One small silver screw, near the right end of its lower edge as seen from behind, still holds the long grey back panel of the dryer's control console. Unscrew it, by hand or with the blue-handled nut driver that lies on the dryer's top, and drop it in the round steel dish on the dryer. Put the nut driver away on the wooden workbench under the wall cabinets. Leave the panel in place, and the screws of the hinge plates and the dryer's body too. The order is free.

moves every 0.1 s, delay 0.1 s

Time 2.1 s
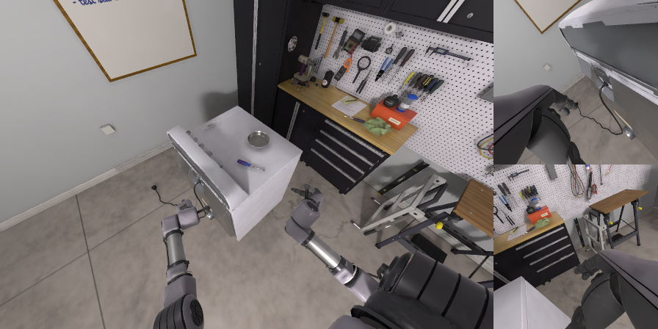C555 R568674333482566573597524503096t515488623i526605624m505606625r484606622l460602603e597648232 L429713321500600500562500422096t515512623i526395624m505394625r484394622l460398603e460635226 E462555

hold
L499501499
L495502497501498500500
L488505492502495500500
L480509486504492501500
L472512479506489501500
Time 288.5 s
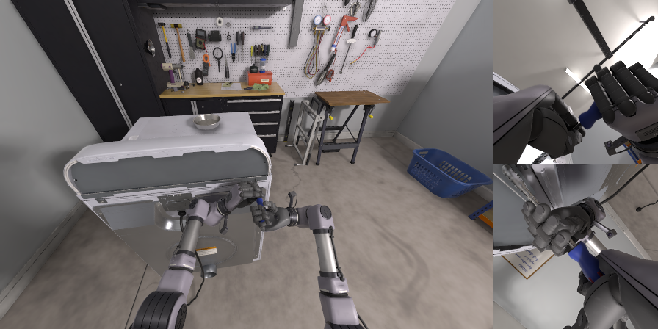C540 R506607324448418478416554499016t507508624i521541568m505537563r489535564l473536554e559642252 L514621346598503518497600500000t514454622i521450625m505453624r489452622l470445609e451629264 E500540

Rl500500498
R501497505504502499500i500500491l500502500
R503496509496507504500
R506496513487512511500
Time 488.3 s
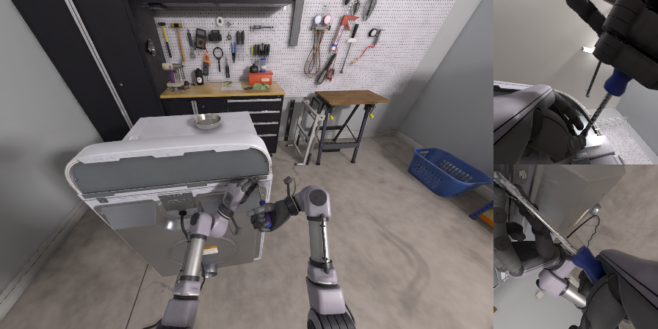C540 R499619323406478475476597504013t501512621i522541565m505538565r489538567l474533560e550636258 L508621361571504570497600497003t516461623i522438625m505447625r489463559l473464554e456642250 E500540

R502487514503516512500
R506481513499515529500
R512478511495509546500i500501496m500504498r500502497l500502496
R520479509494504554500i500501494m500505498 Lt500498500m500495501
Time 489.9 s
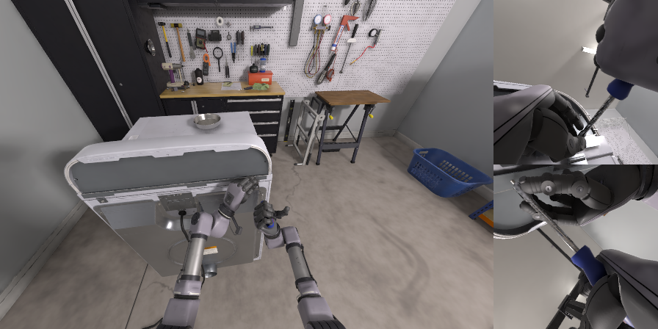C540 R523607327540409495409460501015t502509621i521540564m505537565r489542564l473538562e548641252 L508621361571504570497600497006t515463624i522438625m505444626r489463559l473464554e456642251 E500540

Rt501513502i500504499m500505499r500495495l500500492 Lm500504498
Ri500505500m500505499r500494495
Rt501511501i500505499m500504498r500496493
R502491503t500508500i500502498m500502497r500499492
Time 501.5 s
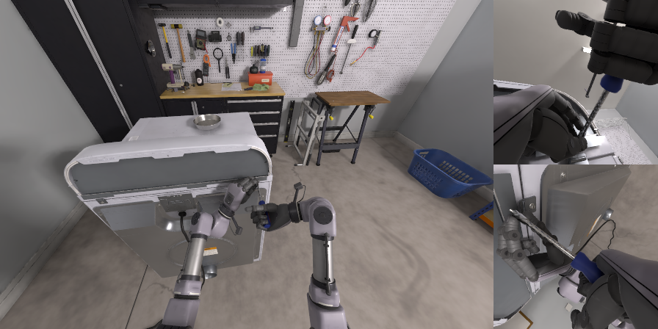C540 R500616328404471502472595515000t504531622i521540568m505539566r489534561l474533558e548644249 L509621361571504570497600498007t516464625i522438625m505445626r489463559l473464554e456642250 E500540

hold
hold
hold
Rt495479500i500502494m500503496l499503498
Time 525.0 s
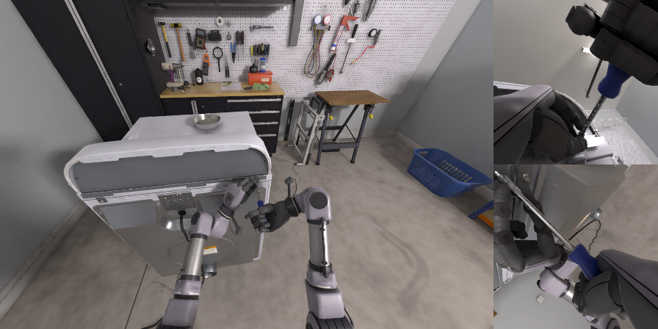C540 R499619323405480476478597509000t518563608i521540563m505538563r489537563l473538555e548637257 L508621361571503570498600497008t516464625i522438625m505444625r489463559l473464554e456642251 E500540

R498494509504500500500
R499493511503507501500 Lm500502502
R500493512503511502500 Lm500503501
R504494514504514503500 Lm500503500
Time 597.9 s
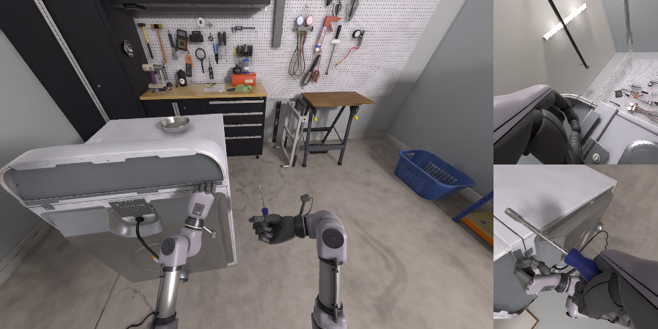C540 R502615318406467505469594516000t519563606i521539565m505538565r489533558l473536553e549650240 L464620359498505600459591494000t515460608i521450609m505455564r488457557l472460552e447655230 E500540

L500501498500501496500r500501502
L501500498501501496500
L500500499501500497500m500500501r500500501
hold
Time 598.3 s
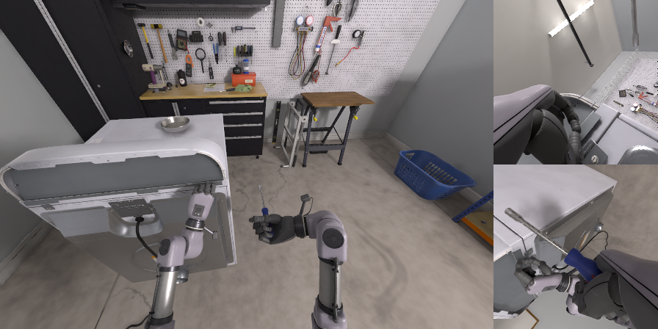C540 R502615318406467505469594516000t519563606i521539565m505538565r489533558l473536553e549650240 L464620359499505600464593495000t515460608i521450609m505456567r488459560l473461554e444655230 E500540

hold
Ll500501501
hold
L500500497
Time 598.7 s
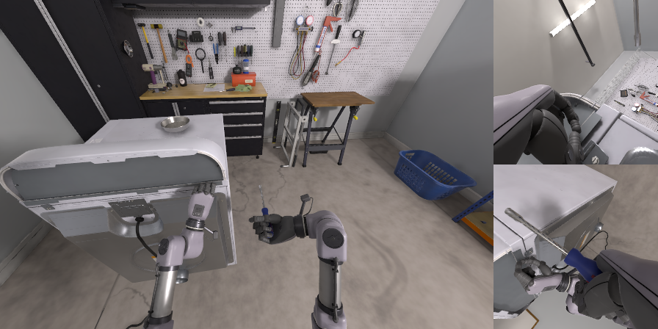C540 R502615318406467505469594516000t519563606i521539565m505538565r489533558l473536553e549650240 L464620359499504600465593495000t515460608i521450609m505456568r488459560l473461555e444655230 E500540

L500500494
L500500490
L500500487
L500500485i500501499
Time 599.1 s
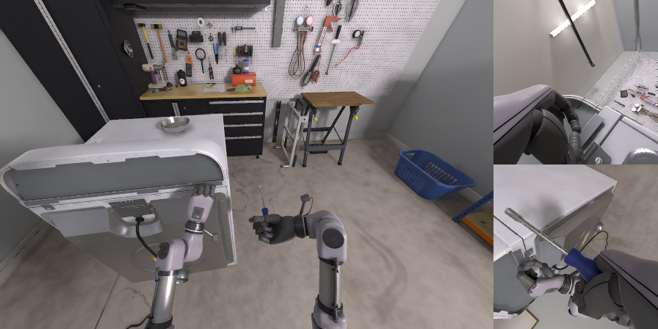C540 R502615318406467505469594516000t519563606i521539565m505538565r489533558l473536553e549650240 L464620356499504600465593495000t515460608i521450609m505456568r488459560l473462555e444656228 E500540

L500500484
L500500483
L500499483
L500499484
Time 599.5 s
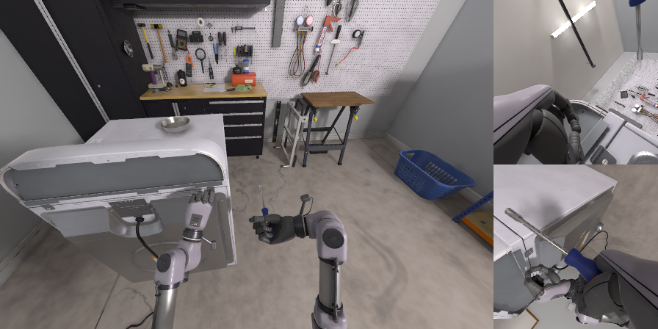C540 R502615318406467505469594516000t519563606i521539565m505538565r489533558l473536553e549650240 L464620349499504600465593495000t515460608i521450609m505456568r488459560l473462555e447658221 E500540

L500500486
L500500489
L500500491
hold
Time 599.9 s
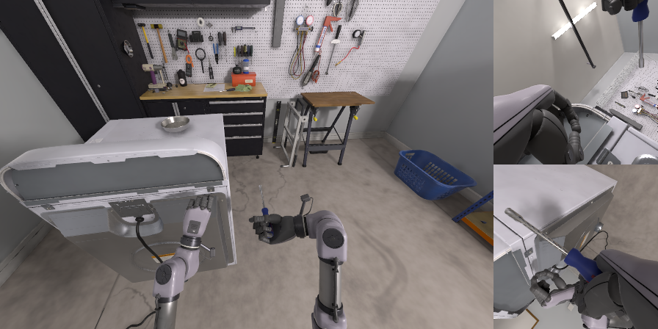C540 R502615318406467505469594516000t519563606i521539565m505538565r489533558l473536553e549650240 L464620343499504600465593495000t515460608i521450609m505456568r488459560l473462555e450660216 E500540

L500500498
hold
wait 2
Li500502499 B497502500
B490505500
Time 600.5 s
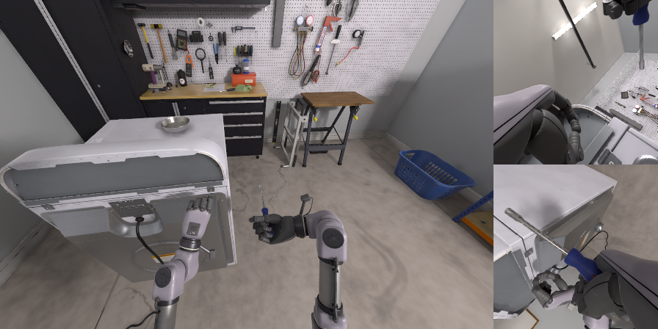C540 R502615318406467505469594516000t519563606i521539565m505538565r489533558l473536553e549650240 L464620342499504600465593495000t515460608i521450609m505456568r488459560l473462555e450660214 E500540

B482508500
L499501497 B475512500
B468515499
B461519499
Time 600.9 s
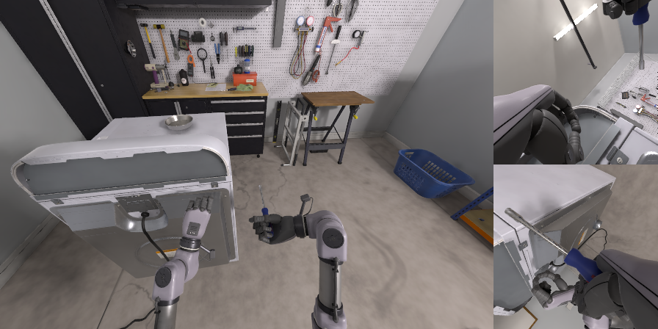C540 R502615319406467505469594516000t519563606i521539565m505538565r489533558l473536553e550650242 L464620342499504600465593495000t515460608i521450609m505456568r488459560l473462555e451660216 E500540

B455521499
B450524500
B445526500
B441529499
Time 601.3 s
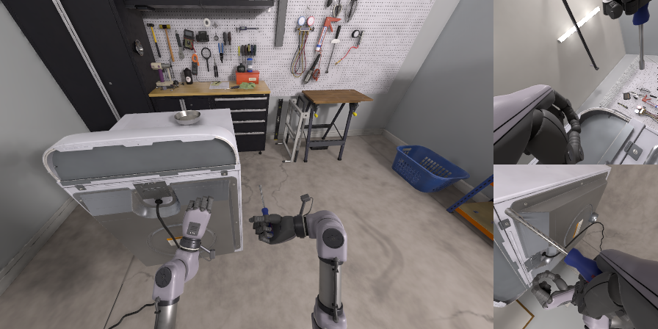C540 R502615319406468505469594516000t519563606i521539565m505538565r489533558l473536553e551650243 L464620342499504600465593495000t515460608i521450609m505456568r488459560l473462555e452660217 E500540

B439530499
B436531499
B435531499
B433532499
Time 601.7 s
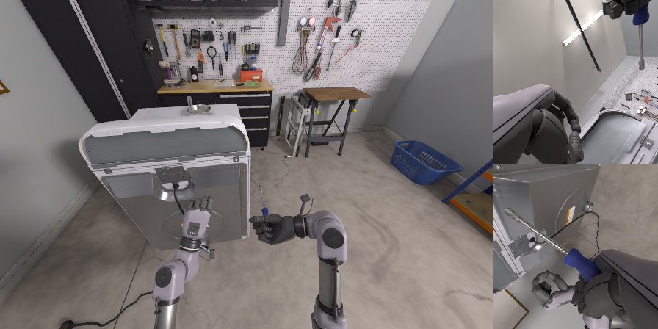C540 R502615319406467505469594516000t519563606i521539565m505538565r489533558l473536553e551650244 L464620342499504600465593495000t515460608i521450609m505456568r488459560l473462555e452660218 E500540

B435531499
B437530500
B439529500
B441528499
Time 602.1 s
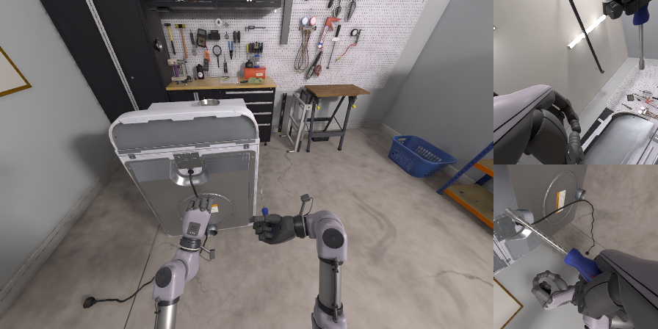C540 R502615318406467505469594516000t519563606i521539565m505538565r489533558l473536553e551650244 L464620342499504600465593495000t515460608i521450609m505456568r488459560l473462555e452660218 E500540

B446526499
Li500501499 B450524499
B456521500
B462519500
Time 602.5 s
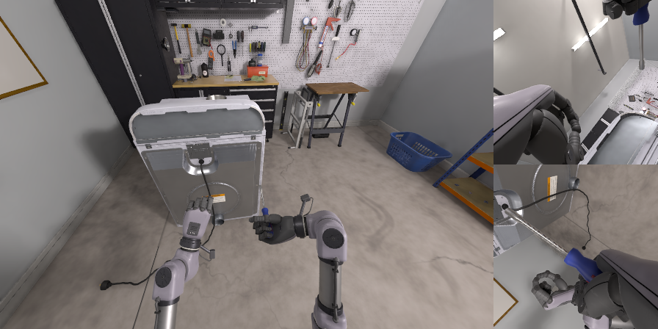C540 R502615318406467505469594516000t519563606i521539565m505538565r489533558l473536553e551650243 L464620342499505600465593495000t515460608i521450609m505456568r488459560l473462555e452660217 E500540

B469515500
B476512499
B484508499
B492504500
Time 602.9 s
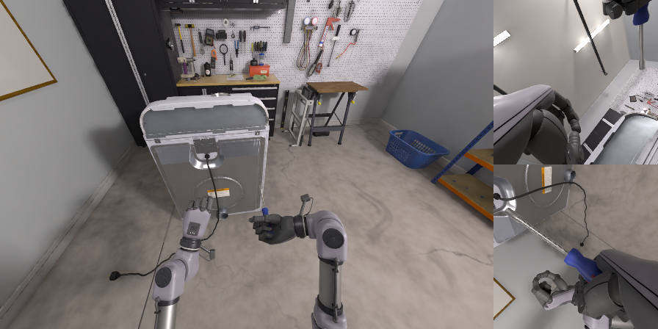C540 R502615318406467505469594516000t519563606i521539565m505538565r489533558l473536553e550650241 L464620342499505600465593495000t515460608i521450609m505456568r488459560l473462555e451660215 E500540

hold
hold
Li500502499
hold
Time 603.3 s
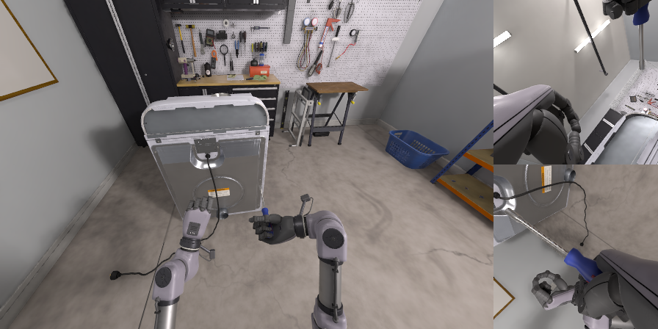C540 R502615319406467505469594516000t519563606i521539565m505538565r489533558l473536553e549650240 L464620342499504600465593496000t515460608i521450609m505456568r488459560l473462555e451660214 E500540

hold
E500508
E500531
E500559
